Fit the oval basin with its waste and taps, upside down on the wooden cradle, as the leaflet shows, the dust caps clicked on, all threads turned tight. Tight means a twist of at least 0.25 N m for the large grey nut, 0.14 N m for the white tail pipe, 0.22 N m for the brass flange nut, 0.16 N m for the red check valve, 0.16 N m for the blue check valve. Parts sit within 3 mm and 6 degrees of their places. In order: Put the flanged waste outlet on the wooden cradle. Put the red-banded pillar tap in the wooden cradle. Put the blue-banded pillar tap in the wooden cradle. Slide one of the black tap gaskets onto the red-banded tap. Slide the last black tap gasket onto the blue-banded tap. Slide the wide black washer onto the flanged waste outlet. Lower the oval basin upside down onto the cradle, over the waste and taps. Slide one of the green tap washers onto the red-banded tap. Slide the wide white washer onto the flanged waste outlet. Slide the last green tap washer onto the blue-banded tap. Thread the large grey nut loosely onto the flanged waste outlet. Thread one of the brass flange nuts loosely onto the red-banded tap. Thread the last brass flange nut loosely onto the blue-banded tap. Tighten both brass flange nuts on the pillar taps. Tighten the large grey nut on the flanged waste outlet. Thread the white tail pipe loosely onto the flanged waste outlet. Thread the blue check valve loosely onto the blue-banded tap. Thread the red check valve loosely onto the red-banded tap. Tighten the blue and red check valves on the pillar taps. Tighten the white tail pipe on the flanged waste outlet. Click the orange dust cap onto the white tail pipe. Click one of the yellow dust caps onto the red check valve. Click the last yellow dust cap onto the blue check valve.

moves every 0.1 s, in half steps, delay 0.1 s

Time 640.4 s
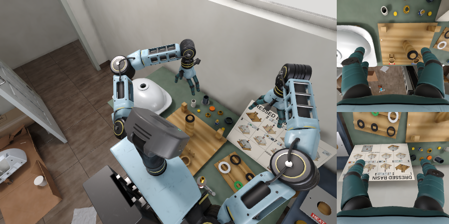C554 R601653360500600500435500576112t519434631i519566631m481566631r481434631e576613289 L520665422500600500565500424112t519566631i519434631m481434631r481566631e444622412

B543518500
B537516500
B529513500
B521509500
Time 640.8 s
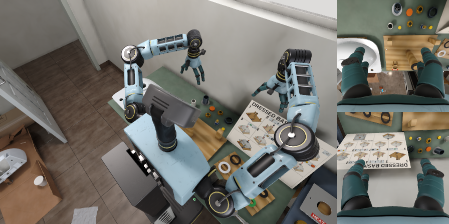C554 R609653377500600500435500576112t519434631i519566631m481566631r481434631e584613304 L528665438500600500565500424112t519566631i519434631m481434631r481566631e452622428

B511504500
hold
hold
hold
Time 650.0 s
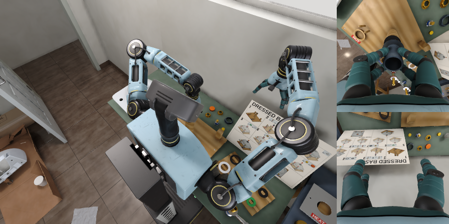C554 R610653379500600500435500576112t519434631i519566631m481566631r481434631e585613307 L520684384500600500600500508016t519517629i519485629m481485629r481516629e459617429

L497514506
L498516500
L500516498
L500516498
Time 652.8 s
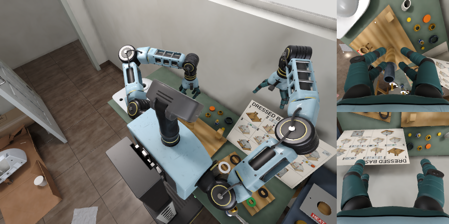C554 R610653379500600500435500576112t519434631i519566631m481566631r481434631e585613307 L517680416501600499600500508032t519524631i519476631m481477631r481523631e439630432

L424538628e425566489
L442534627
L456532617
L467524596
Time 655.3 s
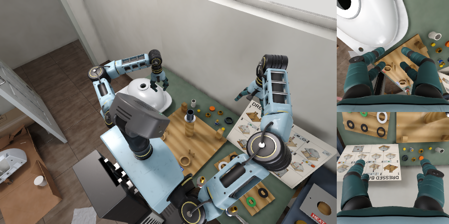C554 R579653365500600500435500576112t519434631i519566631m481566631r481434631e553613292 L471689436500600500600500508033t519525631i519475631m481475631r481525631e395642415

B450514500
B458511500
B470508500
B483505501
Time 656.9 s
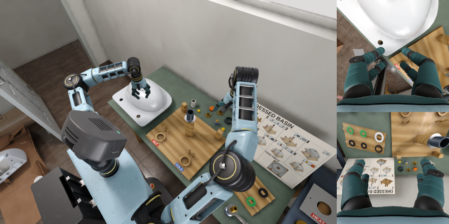C554 R558653356500600500435500576112t519434631i519566631m481566631r481434631e534613284 L450689426500600500600500508033t519525631i519475631m481475631r481525631e376642406

R483534467500496500500t500512500i500488500m500488500r500512500
R472560447500494500500t500512500
R462576429500492500500t500511500i500489500m500489500r500511500
R452594416500490502500t500511500i500490500m500490500r500510500
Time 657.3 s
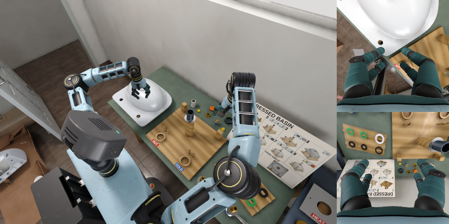C554 R555660351501600500433501574093t519446631i519555632m481555632r481445632e538613274 L450689427500600500600500508033t519525631i519475631m481475631r481525631e376642406

R445602407500490502500t500511500i500489500m500489500r500511500
R442610402500488502500t500511500i500489500m500489500r500511500
R440612402500488502500t500511500i500490500m500490500r500510500
R440612402500488502500t500509500i500489500m500489500r500511500
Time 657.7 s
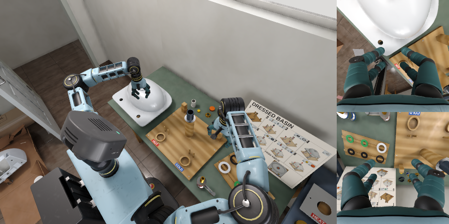C554 R547677336501600500429501570068t519459631i519543632m481543632r481457632e543616257 L450689426500600500600500508033t519525631i519475631m481475631r481525631e376642406

R440612402500488502500t500505500i500496500m500496500r500504500e515534425
R442614404500488502500t500503499i500496499m500496499r500504499e515542431
R445612409500488502500t500502499i500497499m500497499r500503499e518560436
R452600418500490502500t500509499i500486498m500486498r500514498e519574442
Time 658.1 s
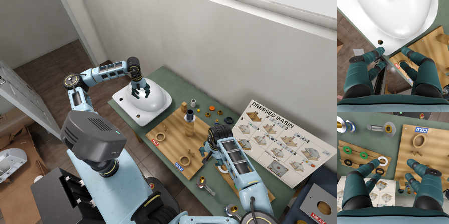C554 R537696320501600501424500565054t519466631i519536631m481536631r481464631e546623245 L450689426500600500600500508033t519525631i519475631m481475631r481525631e376642406

R458584429500490502500t500504500i500495500m500495500r500505500e516576450
R466560444t500498500i500500501m500500501r500500501e510564459
R474538460i500504501m500504501r500496501e505544470
R484520475e502528484
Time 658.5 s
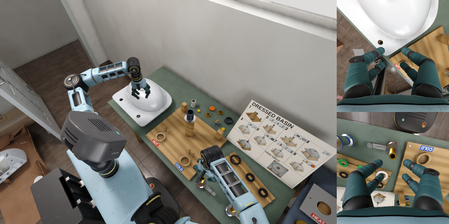C554 R530710309500600501421500561045t519469631i519531631m481531631r481469631e548634237 L450689426500600500600500508033t519525631i519475631m481475631r481525631e376642406

R490508486r500498500e501514494
Re500504500
hold
hold
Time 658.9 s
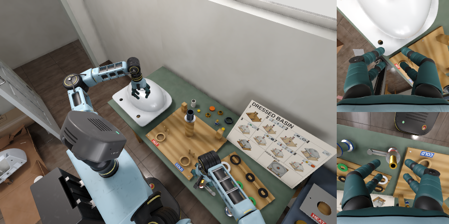C554 R529711307500600501421500561049t519467631i519532631m481532631r481467631e548636236 L450689426500600500600500508033t519525631i519475631m481475631r481525631e377642406

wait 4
R499500496
hold
hold
hold
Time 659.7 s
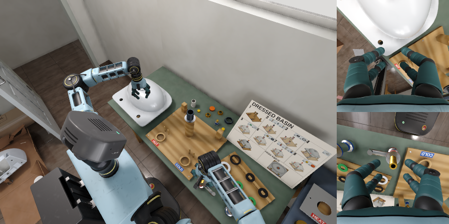C554 R529711307500600500421500561049t519467631i519532631m481532631r481467631e548636235 L450689426500600500600500508033t519525631i519475631m481475631r481525631e376642406

R498524498
R496552497e510530512
R496578497e513546518
R496586497500498500500e514554516
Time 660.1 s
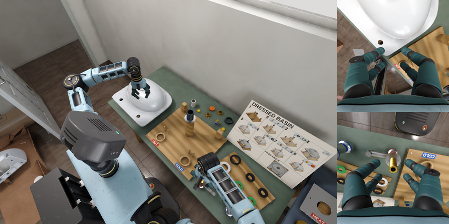C554 R528718307500600500421500561049t519467631i519532631m481532631r481467631e549639237 L450689426500600500600500508033t519525631i519475631m481475631r481525631e376642406

R499574496e508548515
R499556496500500500500t500506501i500494500m500494500r500506500e506532511
R498532498t500512501i500488500m500488500r500512500
hold
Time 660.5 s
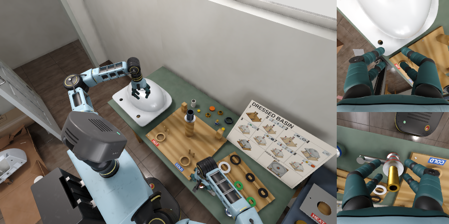C554 R528729306500600500421500561039t519472631i519528632m481528632r481471631e551645239 L450689426500600500600500508033t519525631i519475631m481475631r481525631e376642406

Rt500508498i500487497m500487497r500513497
Rt500514494i500476490m500475490r500524490
Rt500518492i500470486m500469486r500530486
Ri500472487m500471487r500528487
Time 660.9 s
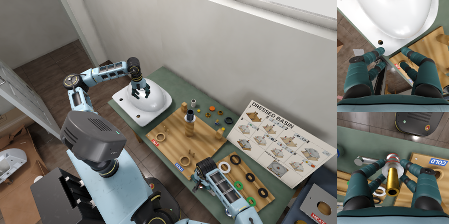C554 R528730307500600500421500561027t519479630i519522631m481522631r481478630e551646239 L450689426500600500600500508033t519525631i519475631m481475631r481525631e376642406

Rt500518493i500470486m500469485r500531486
Rt499519493i500468485m500468484r500532485
Ri500468484m500467484
Rr500532484
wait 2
R500476502500498500500
R498452512500494500500
R489436545500482500500
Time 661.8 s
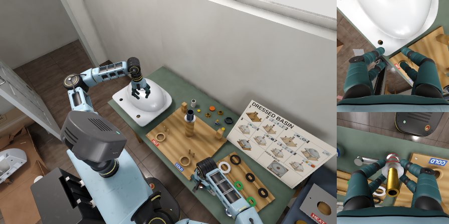C554 R528727307500600500420500560026t519479630i519521630m481522631r481478630e551645239 L450689426500600500600500508033t519525631i519475631m481475631r481525631e376642406

R474432577500468500500
R439440596500448500500
R406452601500432500500e499466641
R387470606500422500500e486474660
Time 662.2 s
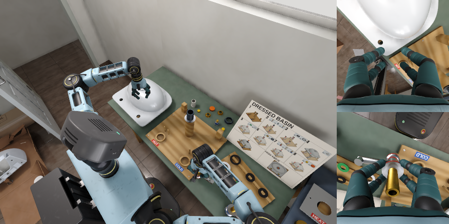C554 R521717321500600499407500538026t519479630i519521630m481522631r481478630e552640256 L450689426500600500600500508033t519525631i519475631m481475631r481525631e377642406

R385484614502418500500e471486665
R388492623502416500500
R394496627502416500500
R395498630502416500500
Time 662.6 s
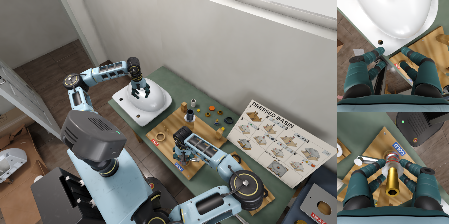C554 R502715342501600499400500491026t519479630i519521630m481522631r481478630e546638283 L450689426500600500600500508033t519525631i519475631m481475631r481525631e376642406

R395498630504418503500
R395496630504418503500
R397496628504420503500
R408498615504426501500
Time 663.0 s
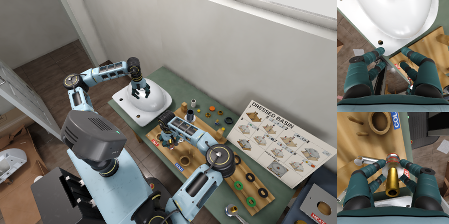C554 R485715364500600498416499446026t519479630i519521630m481522631r481478630e531643305 L450689427500600500600500508033t519525631i519475631m481475631r481525631e376642406

R420500601504436501500
R442504574504452499500
R462506549504468499500
R480506527504482499500
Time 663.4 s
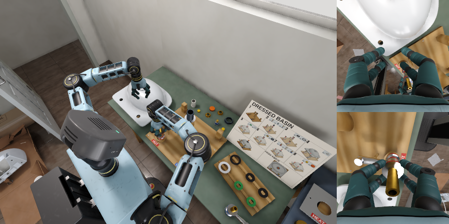C554 R474716378500600498436499423026t519479630i519521630m481522631r481478630e516647316 L450689427500600500600500508033t519525631i519475631m481475631r481525631e377642406

R492504513504490501500
R497500506
R500498502
hold
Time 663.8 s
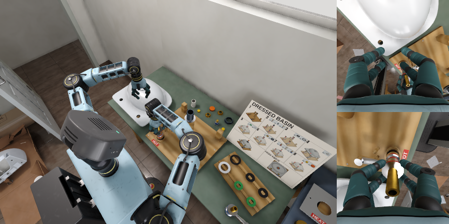C554 R473717380500600500440499420026t519479630i519521630m481522631r481478630e514648317 L450689426500600500600500508033t519525631i519475631m481475631r481525631e377642406

hold
hold
R501500496
R498504498502498498500
R498510498
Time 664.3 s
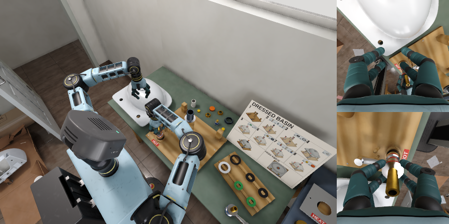C554 R473718381500600500440500420026t519479630i519521630m481522631r481478630e514648318 L450689426500600500600500508033t519525631i519475631m481475631r481525631e377642406

R498512498
R501514496500500500500
R501516496
R501522496
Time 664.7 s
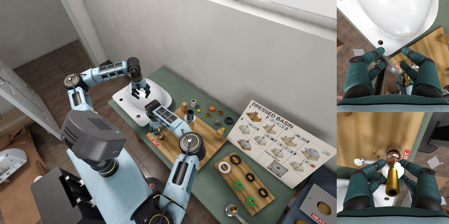C554 R473721381500600500440500420026t519479630i519521630m481522631r481478630e514650318 L450689427500600500600500508033t519525631i519475631m481475631r481525631e377642406

R498528498
R498522498
hold
hold
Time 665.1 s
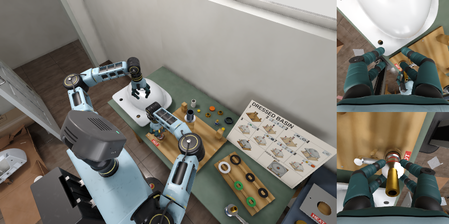C554 R473725381500600500440500420026t519479630i519521630m481522631r481478631e513652318 L450689426500600500600500508033t519525631i519475631m481475631r481525631e377642406

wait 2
R500500498t500509497i500483494m500482494r500518494
Rt500501500i500501500m500501500r500501500
Rt500498500i500502500m500502500r500498500
Rt500496500i500504500m500504500r500496500
Rt500491500i500509500m500508500r500491500
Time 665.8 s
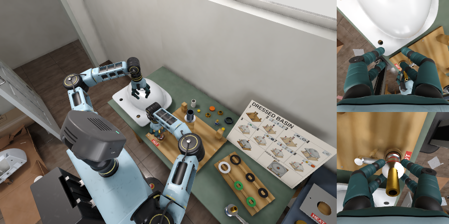C554 R473725381500600500440500420032t519476630i519525631m481525631r481475631e513652318 L450689426500600500600500508033t519525631i519475631m481475631r481525631e377642406

Rt499489501i500510500m500510500r500491500
Rt499493501m500507500r500494500
Ri500503500m500503500
R501486494
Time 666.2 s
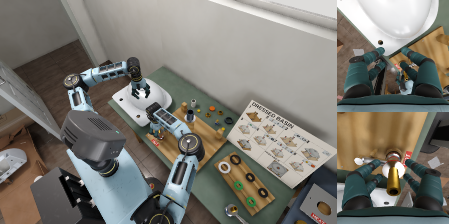C554 R473725381500600500440500420051t518467631i519534631m481533631r481467631e513652318 L450689426500600500600500508033t519525631i519475631m481475631r481525631e377642406

R503462490
R510432485
R515402478
R533396458
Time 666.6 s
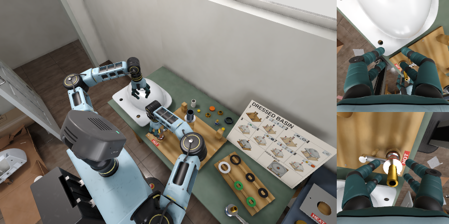C554 R474716379500600501440501420051t518467631i519533631m481533631r481467631e517647316 L450689427500600500600500508033t519525631i519475631m481475631r481525631e377642406

R555410430
R580440403
R597470383
R604490374
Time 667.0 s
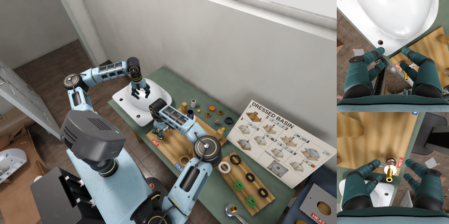C554 R485704366500600502440501420051t518467631i519533631m481533631r481467631e531639304 L450689426500600500600500508033t519525631i519475631m481475631r481525631e377642406

R605500368
R605504368
R605506368
R605506368e556500349
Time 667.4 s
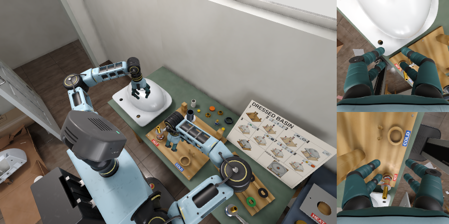C554 R503704345500600502440502420051t518467631i519533631m481533631r481467631e547638282 L450689426500600500600500508033t519525631i519475631m481475631r481525631e376642406

R605506368e541502340
R606506373
R613506380
R619506385
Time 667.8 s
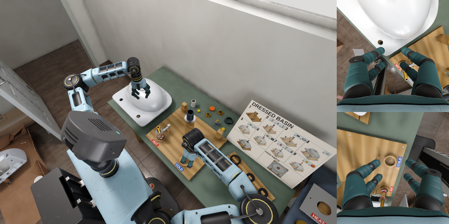C554 R521705324500600502440501420051t518467631i519533631m481533631r481467631e552640254 L450689426500600500600500508033t519525631i519475631m481475631r481525631e376642406

R623506385
R619506383
R612506376
R601506368
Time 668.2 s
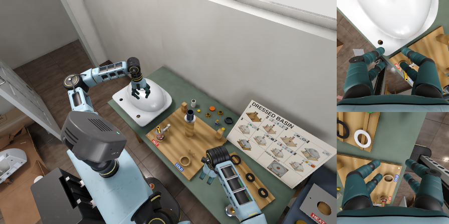C554 R541706305500600502440501420051t518467631i519533631m481533631r481467631e547645228 L450689426500600500600500508033t519525631i519475631m481475631r481525631e376642406

R590506360
R577510364
R567516379
R555520405
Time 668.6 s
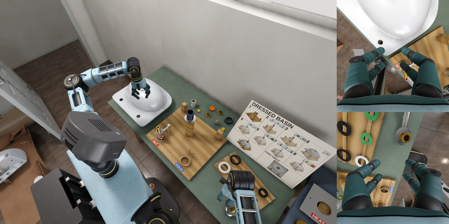C554 R554708284500600502440501420051t518467631i519533631m481533631r481467631e535651209 L450689426500600500600500508033t519525631i519475631m481475631r481525631e376642406

R541520433
R527516458
R514510476
hold
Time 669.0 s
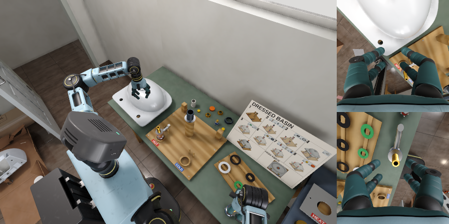C554 R560711275500600501440501420051t518467631i519533631m481533631r481467631e530653204 L450689426500600500600500508033t519525631i519475631m481475631r481525631e377642406

R503502494
hold
hold
hold
R495516495
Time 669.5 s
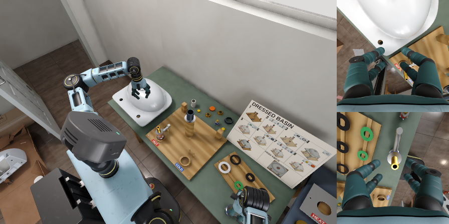C554 R561711274500600500440500420051t518467631i519533631m481533631r481467631e529653204 L450689426500600500600500508033t519525631i519475631m481475631r481525631e377642406

R493534491
R493554491
R495566493
R496570497
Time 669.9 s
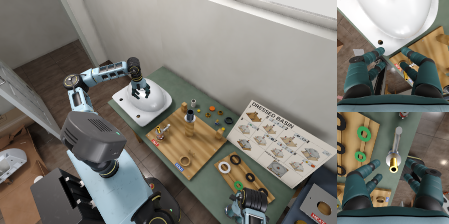C554 R560717273500600500440500420051t518467631i519533631m481533631r481467631e529653204 L450689426500600500600500508033t519525631i519475631m481475631r481525631e377642406

R498566498
R498552498
R498536498t500506500i500494500m500494500r500506500
R498520498t500512500i500488500m500488500r500512500
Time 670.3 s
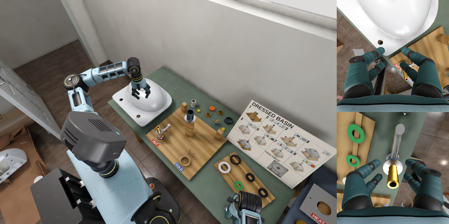C554 R560728273500600500440500420050t518467631i519533631m481533631r481467631e531654205 L450689426500600500600500508033t519525631i519475631m481475631r481525631e377642406

Rt500512500i500488500m500488500
Rt500504499i500494499m500494499r500506499
Rt500510496i500483494m500482494r500518494
Rt500519492i500471487m500469486r500531486
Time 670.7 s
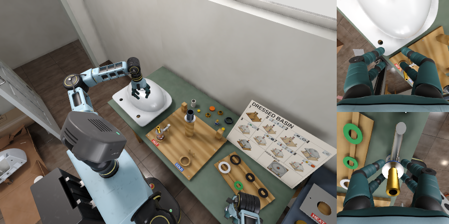C554 R560729273500600500440500420031t518476631i519524631m481525631r481475631e531654205 L450689426500600500600500508033t519525631i519475631m481475631r481525631e377642406

Rt500522491i500467484m500465483r500535483
R498498500t500522491i500467484m500465482r500535482
Rt500521492i500468484m500466483
Rt500515494i500475489m500473488r500528488
Rt499515495i500476490r500527489
Rt499514495m500474489
hold
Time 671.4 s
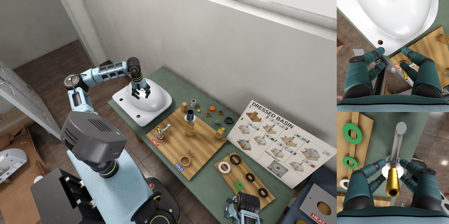C554 R560730273500600500440500420026t519479630i519521630m481522630r481477630e531654205 L450689426500600500600500508033t519525631i519475631m481475631r481525631e377642406

hold
hold
R498496500
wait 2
R495472505500496500500
R488452514500490500500
R469444546500470500500
R449450581498448500500t500516495i500474489m500472488r500528488
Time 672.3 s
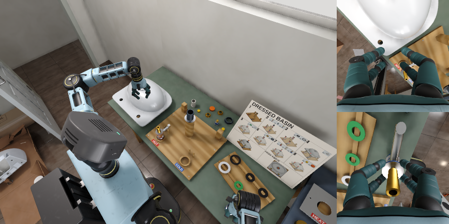C554 R558724276500600500445500416026t519479630i519521630m481522630r481477630e531653206 L450689426500600500600500508033t519525631i519475631m481475631r481525631e377642406

R432462617498428500500t500518493i500471486m500469485r500532485
R423470636500418500500t499521491i500467483m500465482r500535481
R410478638500414500500t499522491i500466482m500464481r500537480e580482626 Le502498500
R399480634502412500500t499521491e570482640
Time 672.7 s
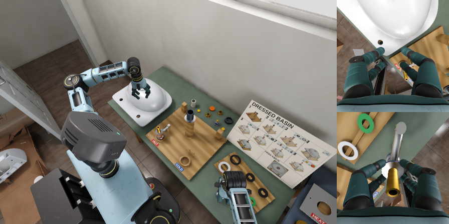C554 R547719297500600499486499401026t519479630i519521630m481522630r481478630e544651221 L450689426500600500600500508033t519525631i519475631m481475631r481525631e377642406

R386482624502412500500r501536481e557480644
R377480619502410500500e543480652
R377482619502410502500e528486664
R383484620502410502500e511490670
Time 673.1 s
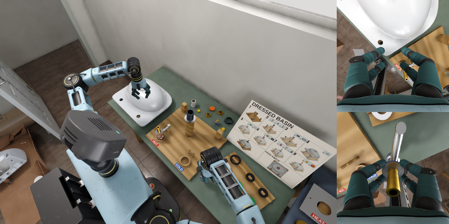C554 R528716317501600499537499407026t519479629i519521630m481522630r481478630e552648247 L450689426500600500600500508033t519525631i519475631m481475631r481525631e376641406

R398490614502418502500e496494657
R414494602502428500500
R436502577502446500500
R456506552504462501500
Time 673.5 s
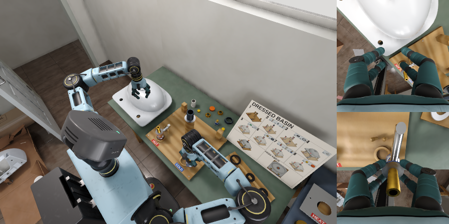C554 R513716335501600498573498431026t519479629i519521630m481522630r481478630e551647271 L450689427500600500600500508033t519525631i519475631m481475631r481525631e376642406

R475506529504478501500
R488504512
R495500505502496500500
hold
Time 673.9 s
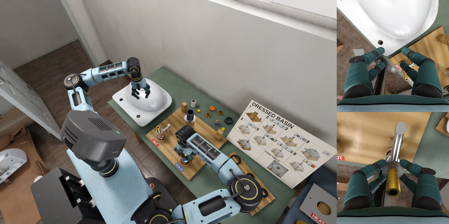C554 R509717339500600500579499439026t519479629i519521630m481522630r481478630e550648276 L450689426500600500600500508033t519525631i519475631m481475631r481525631e376642406

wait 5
R499498496
hold
R501498494
hold
